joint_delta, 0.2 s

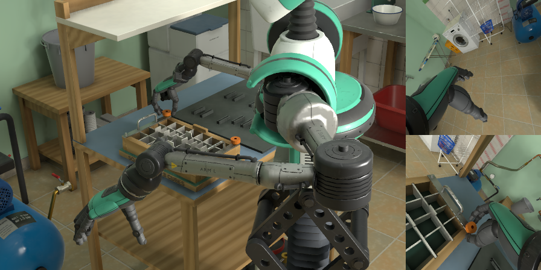R joints 7 40 9 89 39 -63 0, 492 -472 893, -1 -1 -100, 99 -12 -1, 32, tips 14 23 125, 24 69 125, 6 70 126, -10 41 60, -21 39 55. L joints 88 119 -89 129 82 -50 13, 336 449 1069, 0 0 -100, -100 0 0, 96, tips 15 12 123, 21 -106 124, 4 -106 125, -13 -107 122, -28 -104 102. Torso joints 350. Base. Camera -84 1411 1833, 21 -86 -47, -98 -22 -3

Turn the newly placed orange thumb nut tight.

R567555462373768475108498t501502499i500500500m500499499r500499504l500499503 L500499500499500500500500 B500500500
